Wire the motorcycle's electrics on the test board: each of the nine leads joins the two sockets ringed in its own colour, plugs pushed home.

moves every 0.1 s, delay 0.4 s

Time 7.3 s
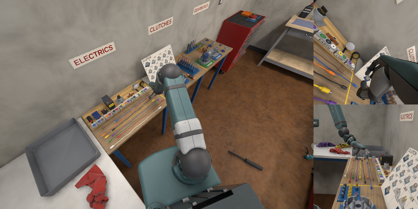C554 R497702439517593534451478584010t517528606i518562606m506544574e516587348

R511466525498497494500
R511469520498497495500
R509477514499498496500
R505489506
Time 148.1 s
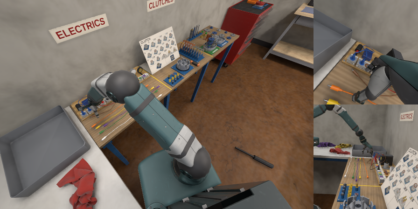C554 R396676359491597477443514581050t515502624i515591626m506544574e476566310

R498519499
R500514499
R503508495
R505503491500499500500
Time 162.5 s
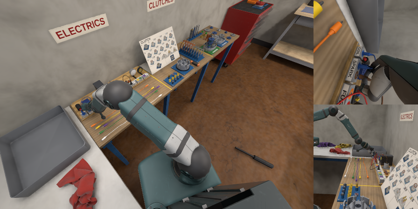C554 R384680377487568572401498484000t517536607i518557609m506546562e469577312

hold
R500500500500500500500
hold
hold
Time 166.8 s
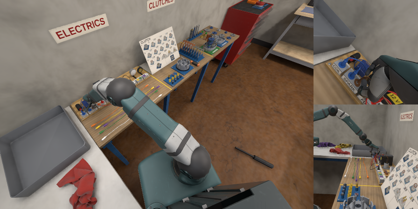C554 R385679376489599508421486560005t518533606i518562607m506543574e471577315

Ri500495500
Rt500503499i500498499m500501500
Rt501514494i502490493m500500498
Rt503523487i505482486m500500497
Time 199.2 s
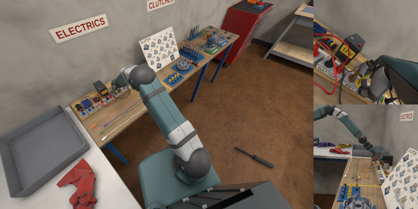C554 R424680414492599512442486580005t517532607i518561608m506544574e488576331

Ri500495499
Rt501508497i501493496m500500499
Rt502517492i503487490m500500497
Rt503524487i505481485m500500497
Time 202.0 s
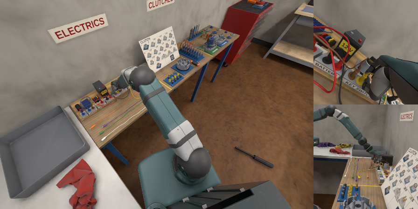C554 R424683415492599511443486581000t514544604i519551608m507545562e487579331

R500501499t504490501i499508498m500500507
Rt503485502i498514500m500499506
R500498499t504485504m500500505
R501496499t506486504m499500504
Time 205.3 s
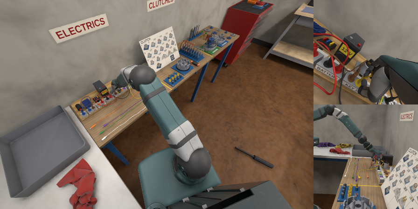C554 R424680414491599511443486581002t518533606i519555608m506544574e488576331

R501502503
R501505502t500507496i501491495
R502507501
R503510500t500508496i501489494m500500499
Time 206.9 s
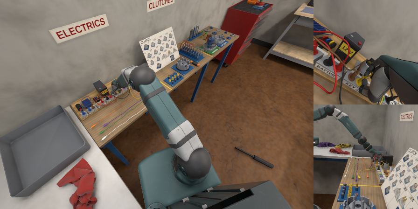C554 R424681415491599512443485581001t517534606i519556608m506544569e488578333

Rt502515492m500500498
R502505500t502513493i503485491m500500499
R502504500t501506497i501495496m500499502
R502503500t500499500i499504499m500499505
R502501500t500496501i499508500m500500502
R502491500i499508500m500500505
R501477500t500497500i499507500m500500505
R507465497501499499500
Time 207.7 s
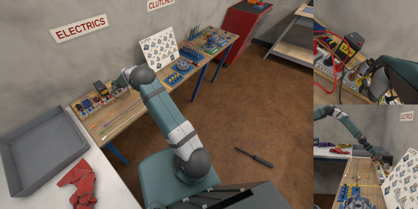C554 R425681415492599512443486581001t517534606i519556608m506544568e488577332

R516457493502498498500i499500500m500500501
R534468491503498495500i500498500m500500499
R554488490504498493500
R564502499505498491500m500500499
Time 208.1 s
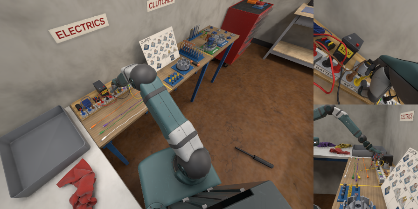C554 R425677414492599511443486581008t517531607i518564608m506543574e489574330

R567504512505498489500
R566503523505498488500
R565502528505498487500
R563507530504499488500
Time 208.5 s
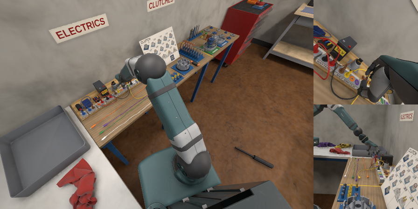C554 R440665411498599516440486579008t517530606i518564608m506543575e497560325

R558513529503500490500
R549521524503500492500
R537527517502500494500
R525527511501500496500
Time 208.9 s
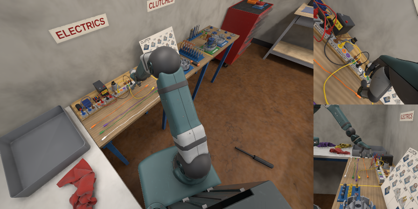C554 R468666419514596524436490576008t517530606i518563607m506543574e508557327

R514524507501500498500
R507517503
hold
hold
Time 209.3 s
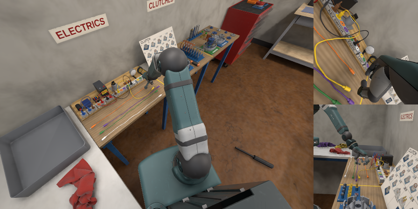C554 R489674428526593527435496576008t517530606i518563607m506543574e514563334

R500499500500500500500
R500500500
hold
hold
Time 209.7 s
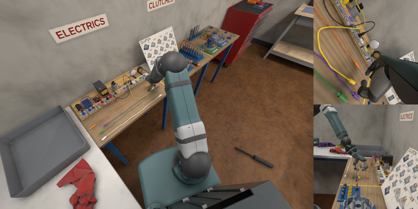C554 R493681430528592528435497576008t517530606i518563607m506543574e515568338

R500502500
R502511500499502501500
R504520500498504503500
R504525500498504503500
R504524500498503502500
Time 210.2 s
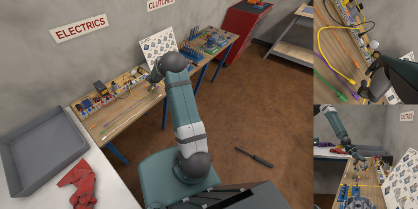C554 R493681430528592528435497576008t517530606i518563607m506543574e515567338

R502520500499502501500
R501515500500501501500
R500508500
hold
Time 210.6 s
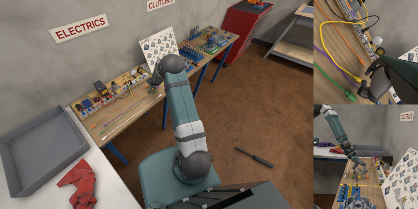C554 R494690430526593524439497579008t517530606i518563607m506543574e515572341

Rt501500501
hold
Rt501504501i501495500
hold
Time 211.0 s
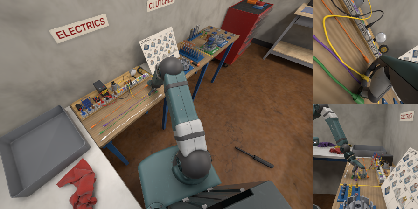C554 R495695430525594523440496580008t517531605i518563607m506543574e515576343

hold
Rt500499500i500495500
Ri500495500
Ri500495500
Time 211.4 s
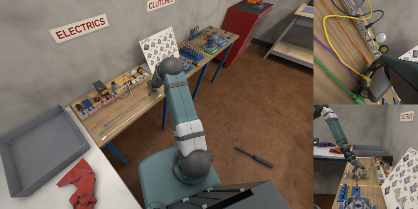C554 R495695430525594523440496580006t517532606i518561608m506543574e514576343

Rt501503499i500497498
Rt502512495i502490493m500500497
Rt503520491i504484488
R500502500t503521489i504481486m500500497
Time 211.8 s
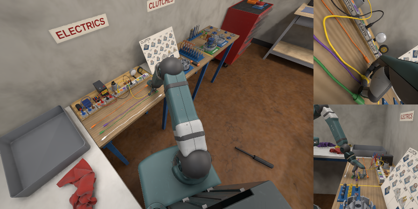C554 R495695430525594523440496580003t517532606i519556608m506543574e515576343

Rt503521488m500500497
Ri504480486m500500497
Ri504480485m500500497
Rm500500497
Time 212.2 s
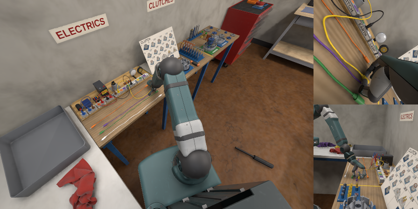C554 R495695430525594523440496580001t517534606i518556608m507543572e514576343

hold
Ri504479485m500500497
hold
Rm500500497
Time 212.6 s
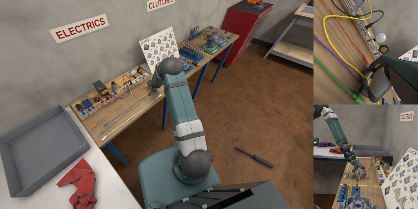C554 R495695430525594523440496580000t517535606i519556609m507544568e515576343

hold
hold
R500495500500501501500t504521487m500501499
R500482500500502502500
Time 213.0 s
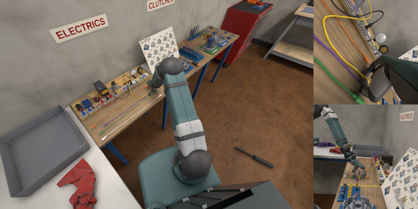C554 R495695430525594523440496580000t517535606i519556609m507544565e515576343

R500470499501508508500
R501463498502516516500
R501463499503521523500
R500466499504523527500
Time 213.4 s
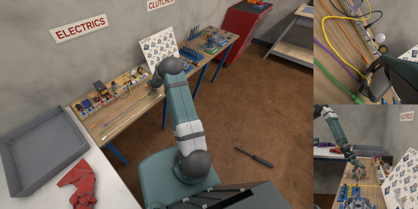C554 R495693430525594523441496580001t517535606i519556609m507544563e515576343

R498468499504524529500
R496471500503523530500
R492475504503521532500
R487479507503519533500
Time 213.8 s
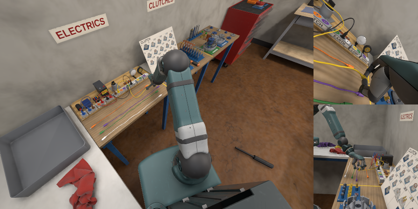C554 R494678429505597523466480592001t517535606i519556610m507545563e517566337

R481486510503517534500
R477494513502515535500
R474502516502513536500
R474507517501512537500
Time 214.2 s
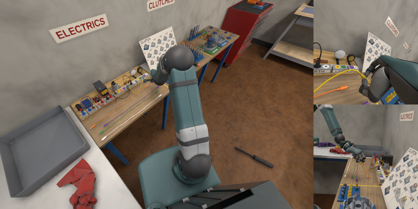C554 R490665431469589533510469594001t517535606i519556610m507545563e518560333

R473510517501510536500
R473513518500508534500
R474516518500505528500
R474517518500502521500
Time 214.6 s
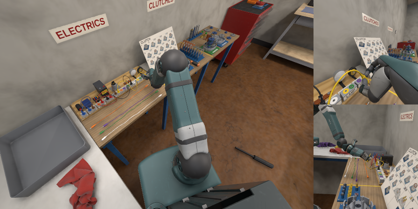C554 R478663437437563546545481587001t517535606i519556610m507545563e515565336

R478515516500501513500
R482512513500499505500
R489508509
hold
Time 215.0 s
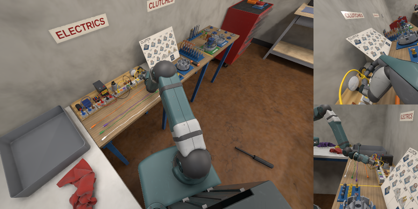C554 R466667445420529553556504582001t517535606i519556610m507545563e509580343

hold
hold
hold
R501501500499500500500
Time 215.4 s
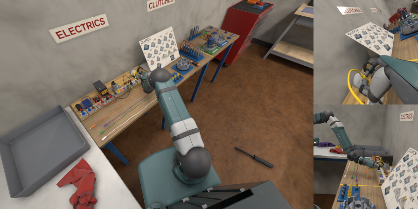C554 R459672451418523552555509583001t517535606i519556610m507545563e505591346

R502506499497500498500
R503512498496500496500i505478484
R502514499496499495500
R501513500497499496500
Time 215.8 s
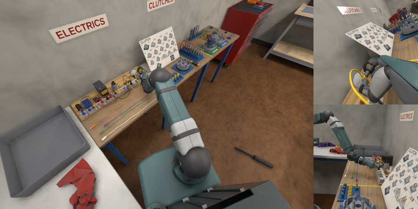C554 R459672450418523552555509583001t517535606i519556610m507545563e505591346

R500507500498500498500
R500502500499500499500
hold
hold
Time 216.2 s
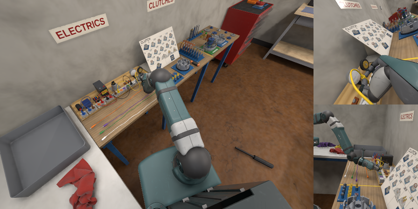C554 R460677450419530551555510583001t517535606i518556610m507545563e505592347

hold
hold
hold
hold
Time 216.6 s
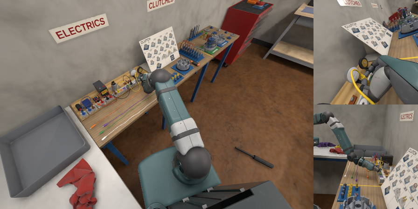C554 R460678450419532550555510583001t517535607i518556610m507545563e505593347

R500499501503500500500t504522486i506478482
R500500501506500500500
R501504501
R501507500
R500505500
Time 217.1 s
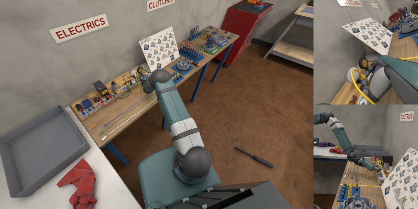C554 R460678450419532550555510583001t517535607i518556610m507545563e505593347

R500504499500500500500
R500503500
R500504500
R500505500
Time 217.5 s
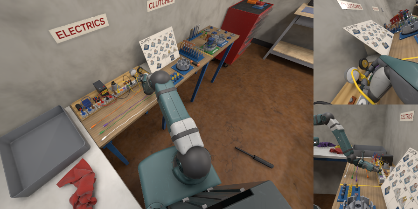C554 R460679450419529551555506583001t517534607i518556610m507545563e505596348

R500505499
R500505499
hold
hold
